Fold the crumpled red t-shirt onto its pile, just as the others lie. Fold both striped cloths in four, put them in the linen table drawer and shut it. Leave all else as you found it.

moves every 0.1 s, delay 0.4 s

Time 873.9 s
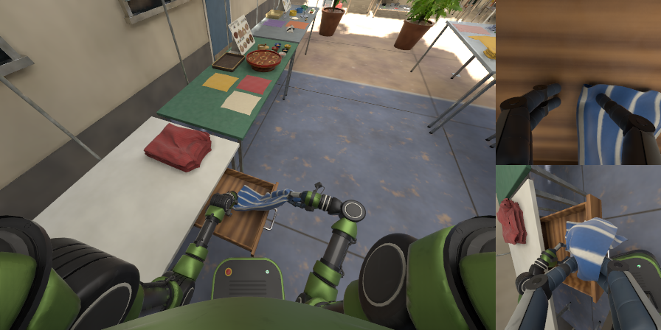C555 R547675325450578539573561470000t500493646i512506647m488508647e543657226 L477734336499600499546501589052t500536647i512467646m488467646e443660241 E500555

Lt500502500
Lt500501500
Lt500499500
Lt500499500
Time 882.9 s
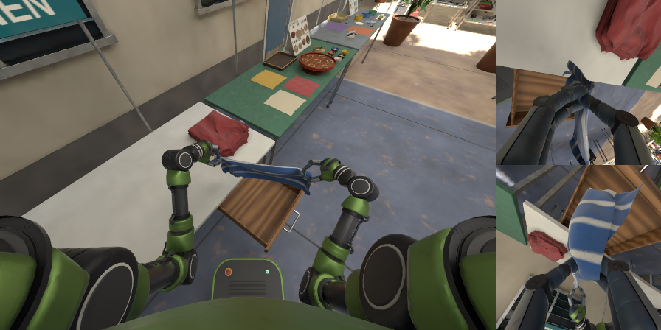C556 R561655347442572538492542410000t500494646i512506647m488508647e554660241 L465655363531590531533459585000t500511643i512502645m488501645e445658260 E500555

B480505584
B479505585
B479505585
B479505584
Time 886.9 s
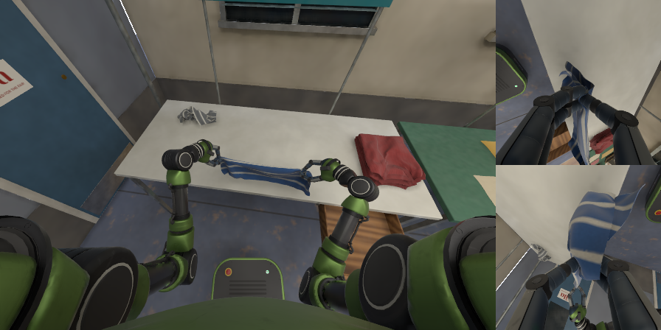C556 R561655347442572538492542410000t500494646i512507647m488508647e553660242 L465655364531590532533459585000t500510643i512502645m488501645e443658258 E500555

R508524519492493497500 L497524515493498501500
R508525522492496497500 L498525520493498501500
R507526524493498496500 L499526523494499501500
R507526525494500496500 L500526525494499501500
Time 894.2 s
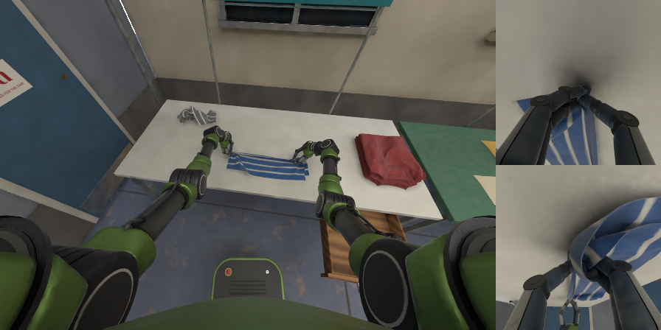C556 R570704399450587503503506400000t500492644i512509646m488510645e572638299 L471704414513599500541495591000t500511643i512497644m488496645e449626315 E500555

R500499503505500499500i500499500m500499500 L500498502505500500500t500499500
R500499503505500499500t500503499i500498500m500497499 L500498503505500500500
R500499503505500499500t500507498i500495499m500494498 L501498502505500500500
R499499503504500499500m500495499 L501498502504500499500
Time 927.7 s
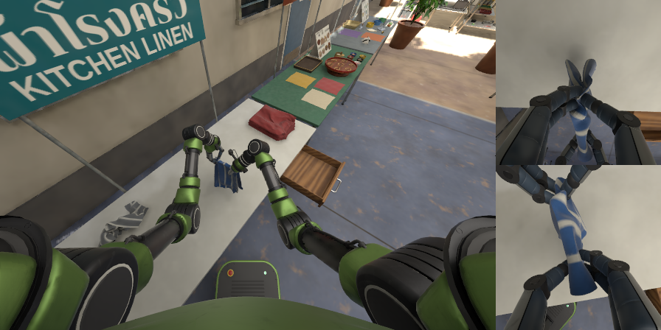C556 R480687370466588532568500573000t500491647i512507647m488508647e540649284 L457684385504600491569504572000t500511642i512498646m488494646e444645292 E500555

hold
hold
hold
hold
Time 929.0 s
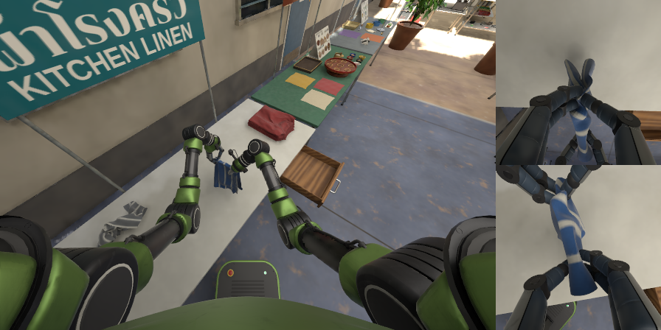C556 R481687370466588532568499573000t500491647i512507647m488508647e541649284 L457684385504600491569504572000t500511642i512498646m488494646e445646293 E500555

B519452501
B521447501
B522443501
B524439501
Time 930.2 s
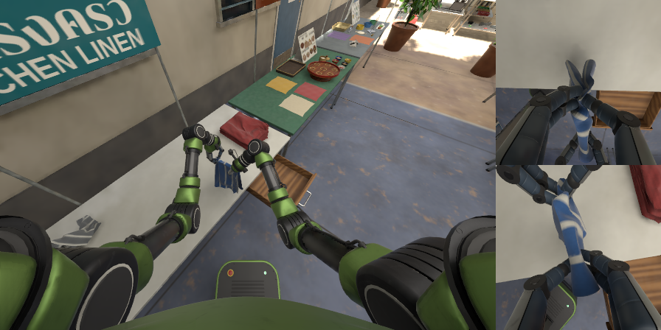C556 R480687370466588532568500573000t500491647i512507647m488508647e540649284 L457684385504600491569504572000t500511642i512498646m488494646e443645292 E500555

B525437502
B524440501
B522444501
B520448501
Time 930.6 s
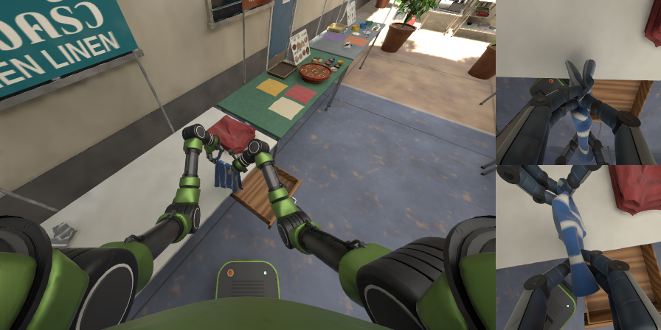C556 R480687370466588532568500573000t500491647i512507647m488508647e540649284 L457684385504600491569504572000t500511642i512498646m488494646e443645292 E500555

B519452501
B517458501
B514464501
B512469500
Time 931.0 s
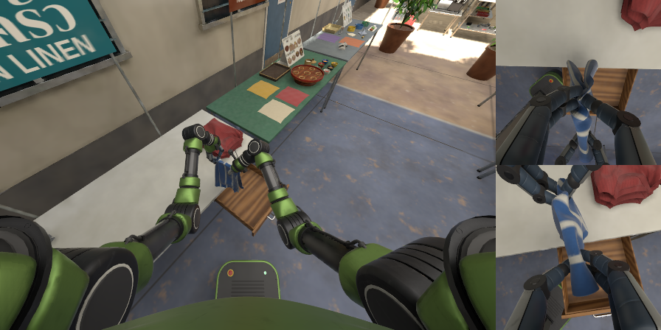C556 R480687370466588532568500573000t500491647i512507647m488508647e539649283 L456684385503600491569504572000t500511642i512498646m488494646e443645292 E500555

B510475500
B507482500
B504488501
hold
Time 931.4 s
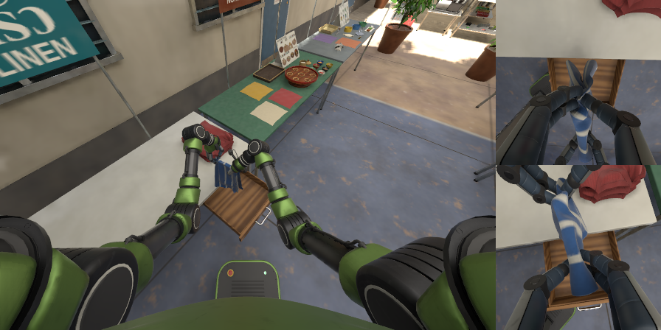C556 R479687370465588532568500573000t500491647i512507647m488508647e539649283 L456684385503600491569504572000t500511642i512498646m488494646e442645292 E500555

hold
hold
hold
hold
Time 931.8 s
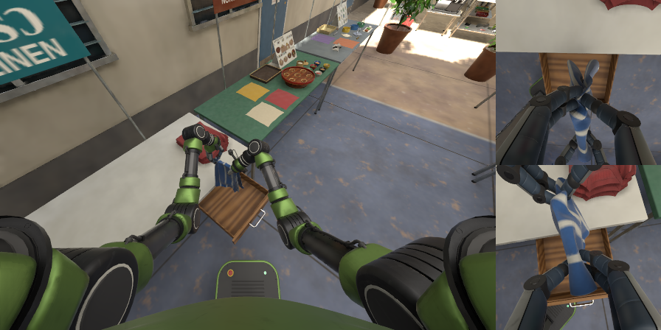C556 R479687370465588532568500573000t500491647i512507647m488508647e539649283 L456684385503600491569504572000t500511642i512498646m488494646e442646291 E500555

L502499500
hold
R501499499
hold
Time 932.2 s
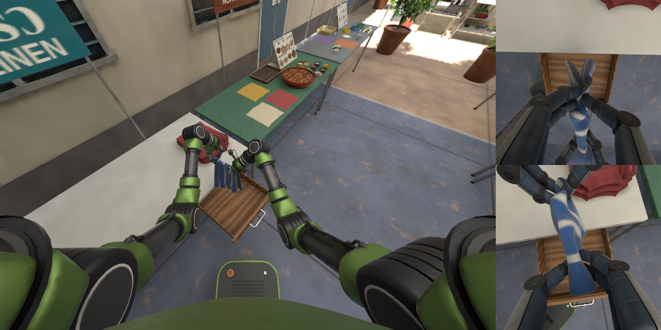C556 R480687370466588532568499573000t500491647i512507647m488508647e540649284 L457684385504600491569504572000t500511642i512498646m488494646e444646292 E500555

hold
hold
hold
hold
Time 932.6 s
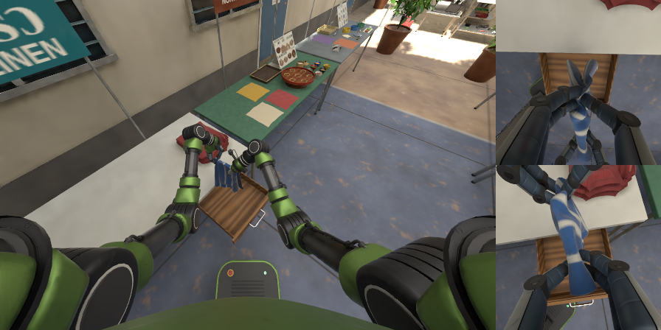C556 R480687370466588532568500573000t500491647i512507647m488508647e540649284 L457684385504600491569504573000t500511642i512498646m488494646e443645292 E500555

hold
hold
hold
hold
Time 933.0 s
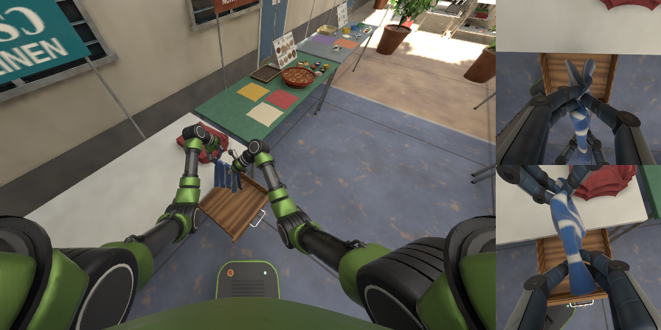C556 R480687370466588532568500573000t500491647i512507647m488508647e540649284 L457684385504600491569504573000t500511642i512498646m488494646e444645292 E500555

hold
hold
hold
hold
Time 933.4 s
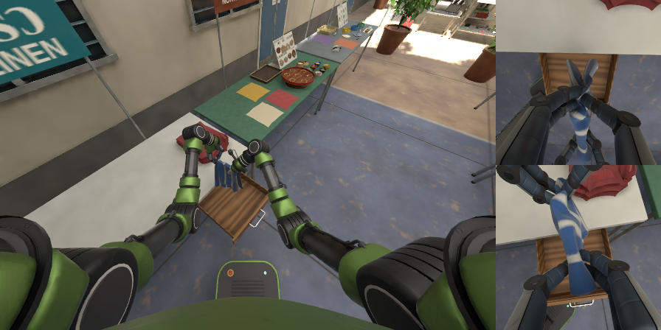C556 R480687370466588532568500573000t500491647i512507647m488508647e540649284 L457684385504600491569504573000t500511642i512498646m488494646e444645292 E500555

hold
hold
hold
hold
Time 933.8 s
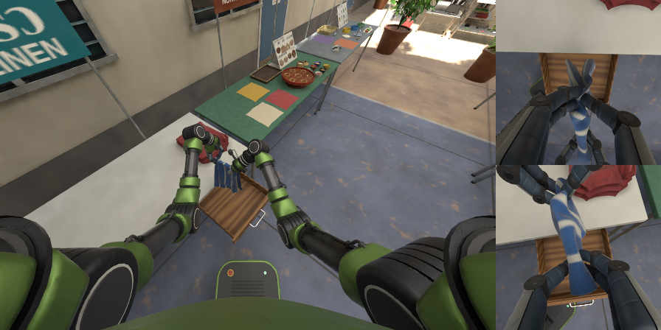C556 R480687370466588532568500573000t500491647i512507647m488508647e540649284 L457684385504600491569504573000t500511642i512498646m488494646e444645292 E500555

hold
hold
hold
hold
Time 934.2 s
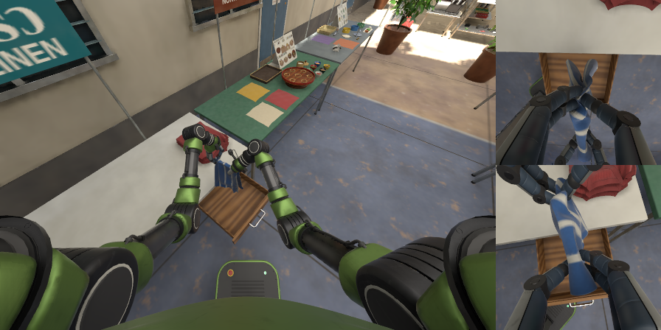C556 R480687370466588532568500573000t500491647i512507647m488508647e540649284 L457684385504600491569504573000t500511642i512498646m488494646e444645292 E500555

hold
hold
hold
R502499499 L501499499
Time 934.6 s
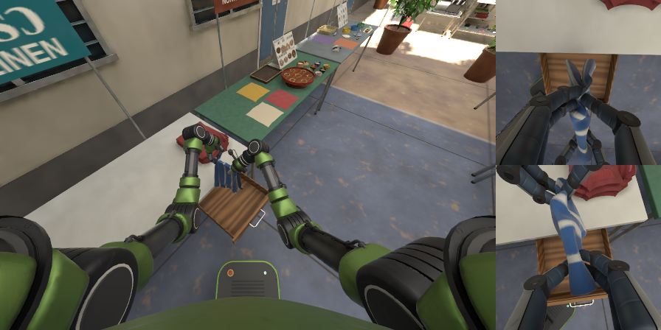C556 R480687370466588532568500573000t500491647i512507647m488508647e540649284 L457684385504600491569504573000t500511642i512498646m488494646e444645292 E500555

R504499500 L504499501501500500500
R509499502502499499500 L508499503502499499500
R516500506503498497500 L516500508505498498500
R523500510505498496500 L524500512507497497500
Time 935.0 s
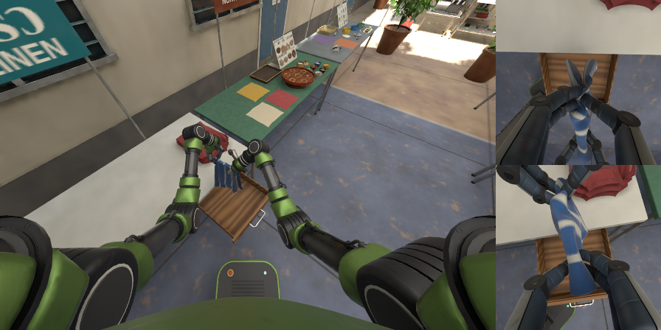C556 R480687370466588532568500573000t500491647i512507647m488508647e540649284 L457684385504600491569504573000t500511642i512498646m488494646e444645292 E500555

R531500514506497494500 L533501516510496496500
R537500517507497493500 L538501519511496495500
R540500519508496493500 L542501521513496494500
R541501520508496492500 L542501523513496494500
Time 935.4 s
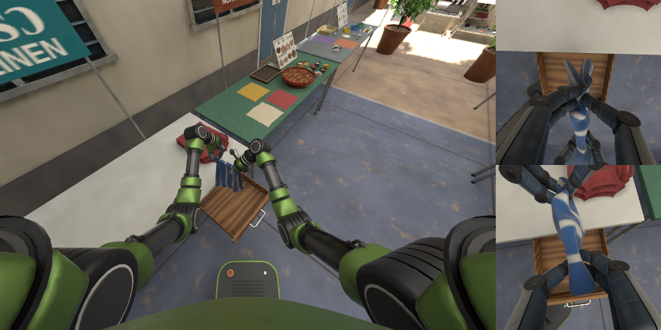C556 R483687372467588534567497574000t500491647i512507647m488508647e540649284 L460684387505600494568501573000t500511642i512498646m488494646e444645292 E500555

R540501522509497492500 L542501524513496493500
R540501523510498492500 L541501526513496493500
R539502526510499492500 L539502528513497493500
R539502528511499492500 L538502530514498493500
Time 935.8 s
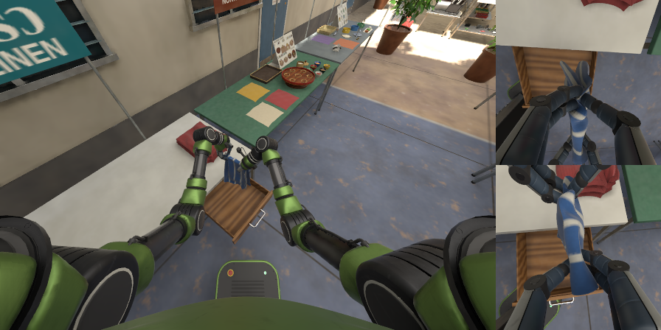C556 R494687377471587539564487576000t500491647i512507647m488508647e543648285 L472685393510599506565489575000t500511642i512498645m488494646e447646291 E500555

R538503530511499491500 L537502531514498493500
R538503530511499491500 L537502531514498493500
R538503531511500491500 L537503531513498494500
R537503530511500492500 L536502531513499494500
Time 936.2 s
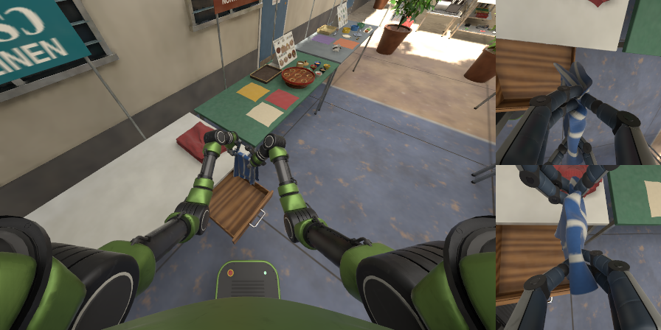C556 R506688386477585548561474575000t500491647i512508648m488508647e545648287 L484686402517597519561475575000t500511642i512498645m488494646e451645292 E500555

R534503528511500492500 L533502529512499494500
R530502524509500493500 L529501526511499494500
R524501519507500494500 L522501520509499495500
R517500513505500496500 L515500514507499497500
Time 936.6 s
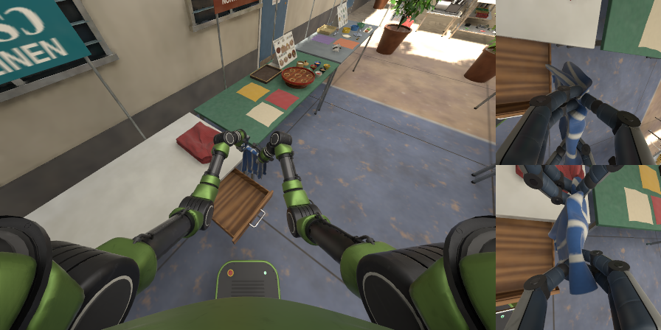C556 R518689396484580557557460572000t500491646i512508648m488508647e548646290 L497687412523592532557460572000t500511642i512498645m488494646e455642296 E500555

R510500507 L508499508
L503498503503499499500
R502499499501501499500
hold
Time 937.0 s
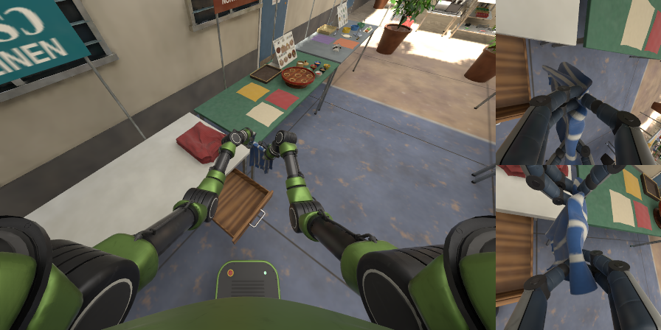C556 R527690404490576565553449568000t500491646i512508648m488508647e550645293 L506688420529586542554450567000t500511642i512498645m488494646e459637301 E500555

hold
hold
hold
hold
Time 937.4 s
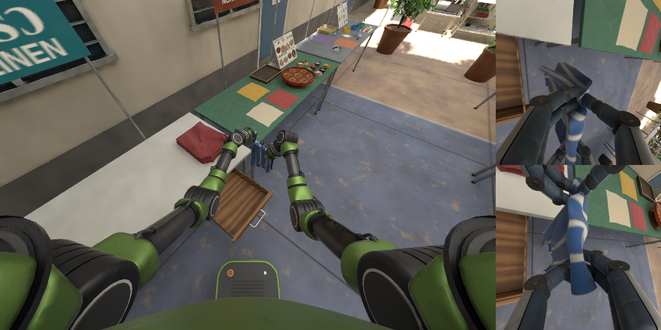C556 R529690406491574566553447567000t500491646i512508648m488508647e550644294 L508688422529585544553447566000t500511642i512498645m488494646e460636302 E500555

hold
R499499498
hold
hold
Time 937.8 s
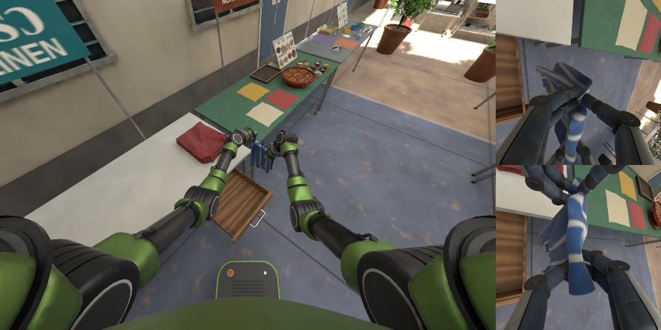C556 R529690406491574566553447566000t500491646i512508648m488508647e550644294 L508688422529585544553447566000t500511642i512498645m488494646e460636302 E500555

hold
hold
hold
hold
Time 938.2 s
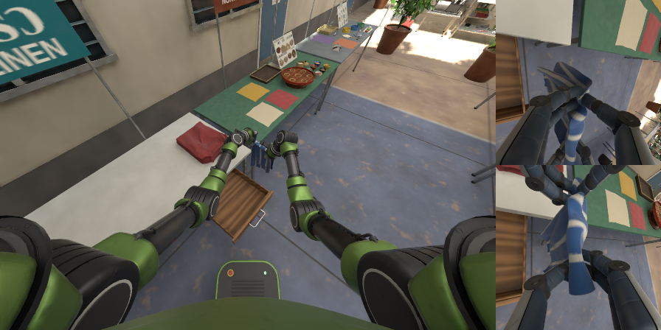C556 R529690406491574566553447566000t500491646i512508648m488508647e550644294 L508688422529585544553447566000t500511642i512498645m488494646e460636302 E500555

hold
hold
hold
L498499499
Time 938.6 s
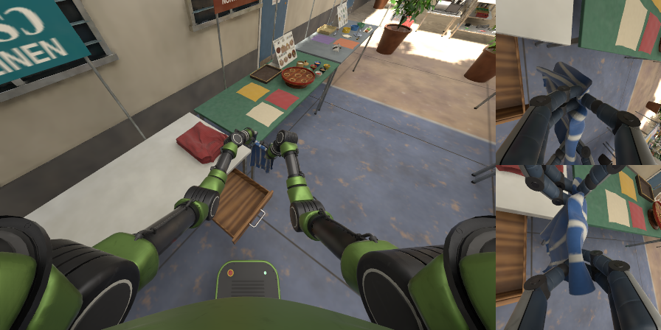C556 R529690406491574566553447566000t500491646i512508648m488508647e550644294 L508688422529585544553447566000t500511642i512498645m488494646e460636302 E500555

R500503498e500503502 L498502499e500501503
R500509498e500509502 L498508499e500507503
R500518498e500517501 L498516500e500515503
R499525498e500523501 L498524500e500521504
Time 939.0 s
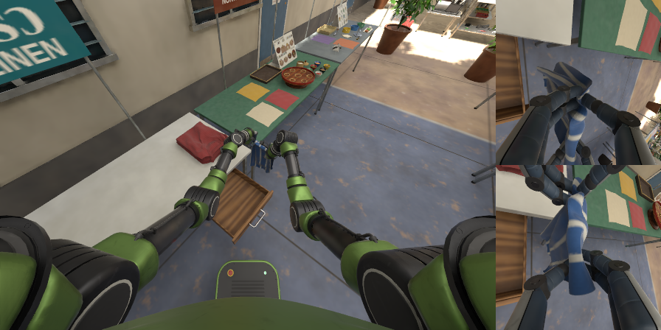C556 R529690406491574566553447566000t500491646i512508648m488508647e550644294 L508688422529585544553447566000t500511642i512498645m488494646e460636302 E500555

R499532498e500527501 L498531500e501523505
R499532498e500528501 L498531500e500525504
R499532498e500528501 L498531499e500526504
R499530498e500528501 L498528499e500526503
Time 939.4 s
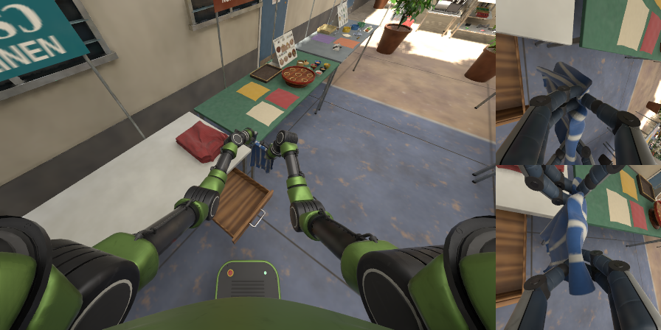C556 R529690406491574566553447566000t500491646i512508648m488508647e550643294 L508688422529585544553447566000t500511642i512498645m488494646e460635303 E500555

R500529497e500528501 L498528499e500526503
R500528497e500528501 L498527499e500526503
R500527498e500528502 L498526499e500526503
R499527498e500527502 L498526499e500526503
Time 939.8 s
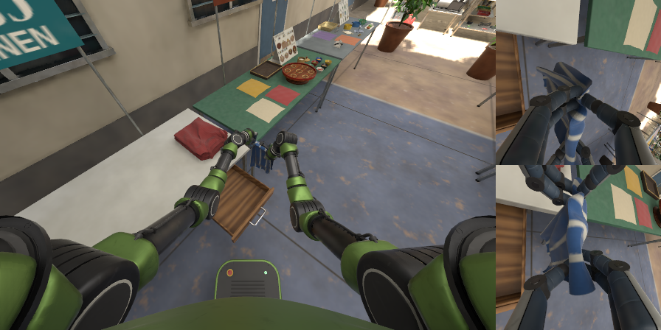C556 R529692406491574566553447566000t500491646i512508648m488508647e550643293 L508689422529585544553447566000t500511642i512498645m488494646e460635303 E500555

R499526498e500527502 L498525499e500526502
R499527498e500527501 L498526499e500526503
R499527498e500527501 L498526499e500526503
R499527498e500527501 L498526499e500526503
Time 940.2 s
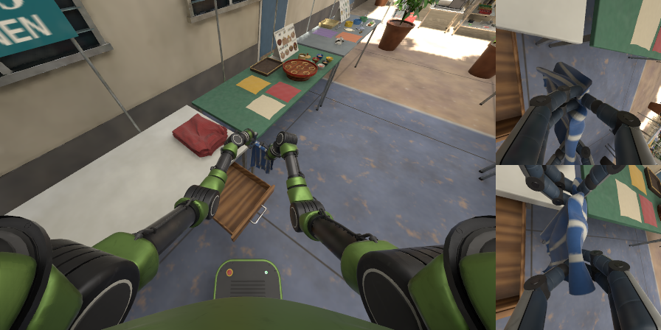C556 R529692406491574567553447566000t500491646i512508648m488508647e550643294 L508690422529585544553447566000t500511642i512498645m488494646e460635303 E500555

R500523498e500527502 L498522499e500527502
R500517498e500524502 L498516500e500524501
hold
hold
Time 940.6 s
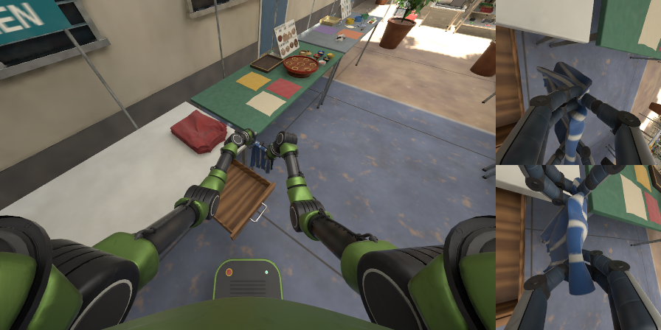C556 R529692406491574567553447566000t500491646i512508648m488508647e550643294 L508690422529585544553447566000t500511642i512498645m488494646e460635303 E500555

R499500498 L498499499
hold
hold
hold
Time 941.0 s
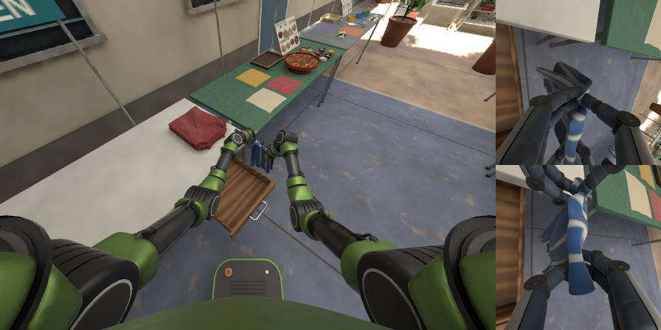C556 R529690406491574566553447566000t500491646i512508648m488508647e550644294 L508688422529585544553447566000t500511642i512498645m488494646e460636303 E500555

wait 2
R498500496 L496499497
R495501492501500500500 L494500494
R491503487 L489502488
R487505481501500499500 L485503483502499499500
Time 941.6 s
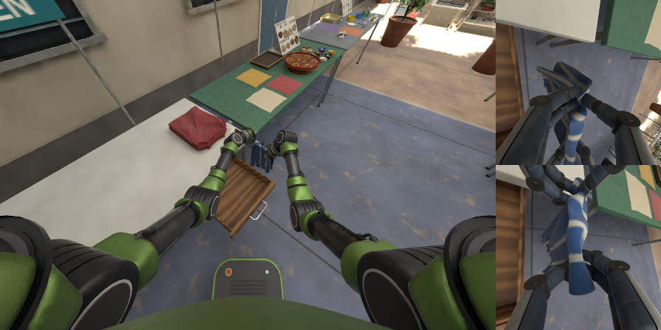C556 R529690406491574566553447566000t500491646i512508648m488508647e550644294 L508688422529585544553447566000t500511642i512498645m488494646e460636303 E500555

R483506476502500499500 L480505478
R479507472502500498500 L478506474503499498500
R478509470502500498500 L476507472
R477510469502500498500 L475509471503500498500
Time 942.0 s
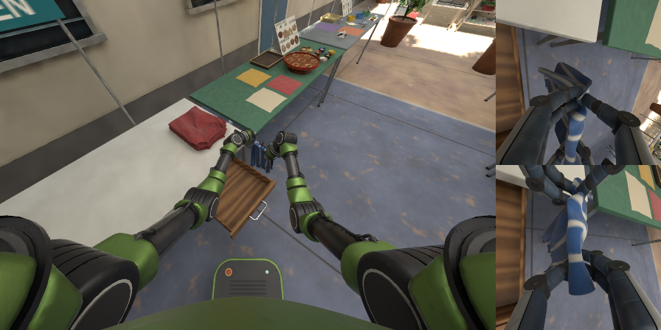C556 R528690404491574567553447566000t500491646i512508648m488508647e550645292 L507688421529585545553447566000t500511642i512498645m488494646e459637301 E500555

R478512469 L475511472
R478514470502500499500 L476513472
R479516470 L477515473
R479518470 L477516473501500499500
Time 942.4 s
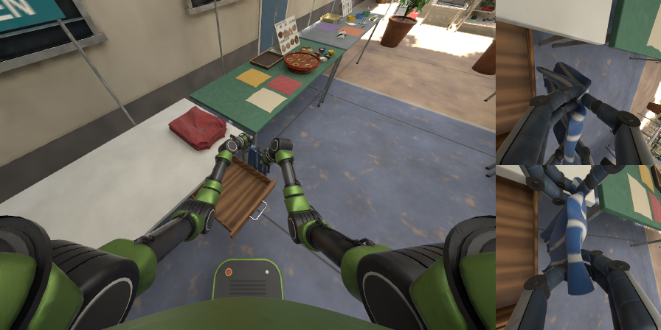C556 R523693397492573568552444565000t500491646i512508648m488508647e548649285 L501690414530583546552445565000t500511642i512498645m488494646e455645292 E500555

R479519471 L478517474
R479519472 L478518474
R479519472 L478518474501499500500
R480519472501500499500 L478518474
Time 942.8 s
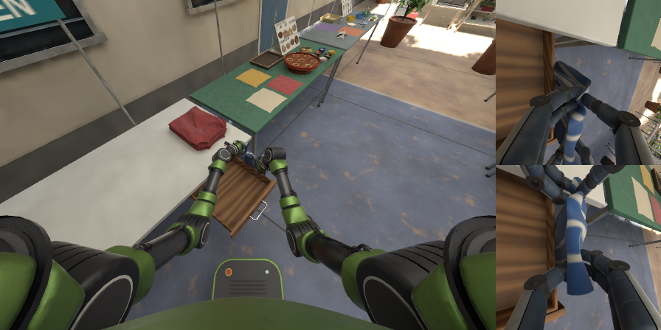C556 R516697389493571570551442564000t500491646i512508648m488508647e547653277 L494694405532582548551443564000t500511642i512498645m488494646e451651282 E500555

R480520471 L478519474
R480520471 L478519474501500500500
R480520471 L478519474
R480520472 L478518475
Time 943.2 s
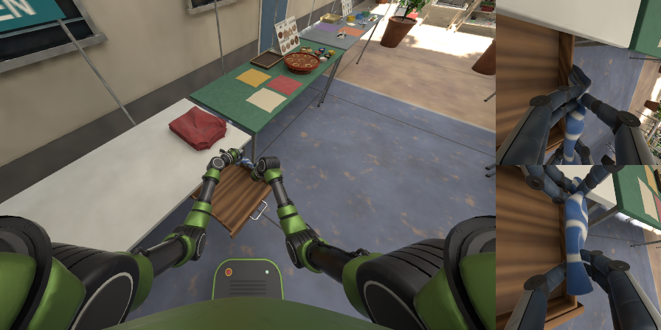C556 R509703381494571570551442564000t500491646i512508648m488508647e546655270 L488700397532581548551442564000t500511642i512498645m488494646e448654274 E500555

R480520472 L478519475
R480520472 L479519475
R481519473 L480517477
R484517476 L482515479
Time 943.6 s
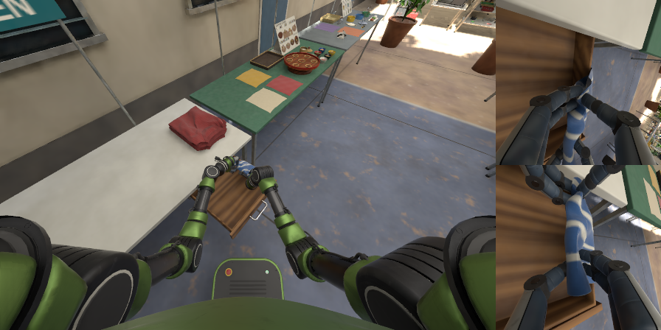C556 R503709373494570571550441563000t500491646i512508648m488508647e546657264 L481706389532581549551442564000t500511642i512498645m488494646e446657266 E500555

R488513481 L486511484
R491510486 L490508488
R495506490 L494504494
hold
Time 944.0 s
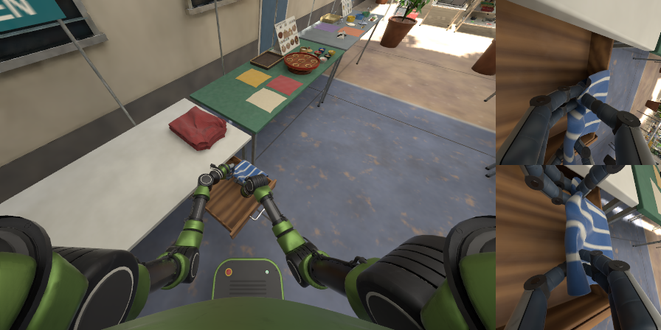C556 R497715365494570571550441563000t500491646i512508648m488508647e547658259 L475713382532581549551442563000t500511642i512498645m488494646e445658259 E500555

hold
hold
hold
hold
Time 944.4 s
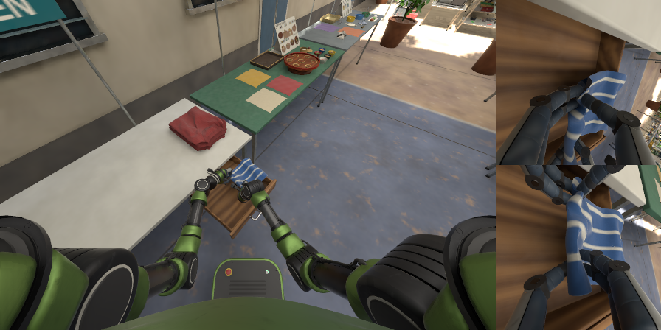C556 R494718361494570571550441563000t500491646i512508648m488508647e547658257 L472716377532581549551442563000t500511642i512498645m488494646e444659255 E500555

hold
hold
hold
hold
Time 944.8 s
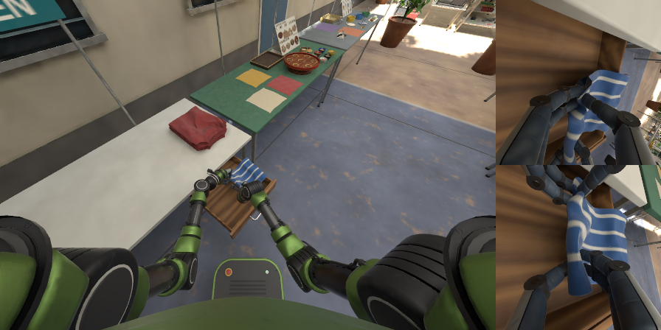C556 R493719361494570571550441563000t500491646i512508648m488508647e547658257 L471716377532581549551442563000t500511642i512498645m488494646e444659255 E500555

hold
hold
hold
L499498500
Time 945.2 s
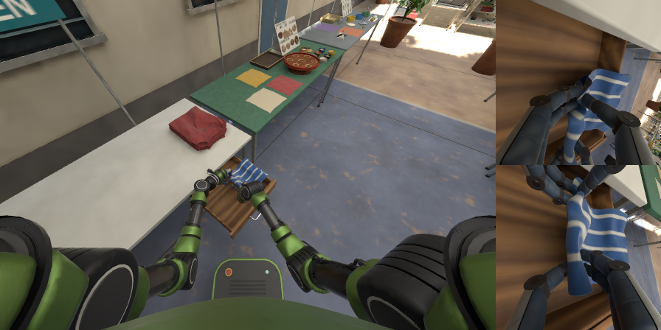C556 R493719361494570571550441563000t500491646i512508648m488508647e547658257 L471716377532581549551442563000t500511642i512498645m488494646e444659255 E500555

hold
hold
hold
hold
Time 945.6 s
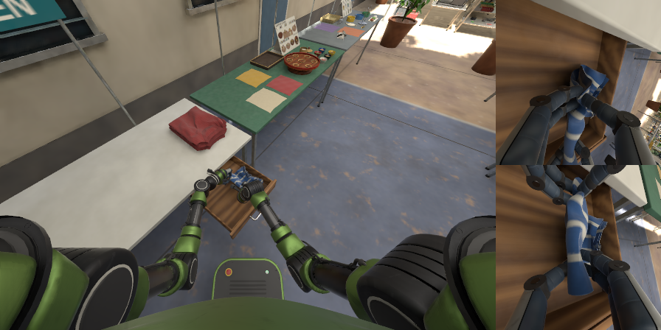C556 R493719361494570571550441563000t500491646i512508648m488508647e547658257 L471716377532581549551442563000t500511642i512498645m488494646e444659255 E500555

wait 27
R499500496 L497499499
R497501494499500501500 L495499496
R494502489 L492500492
R490503485498500501500 L489501488500499501500
R487504480498500501500 L486503483499499501500
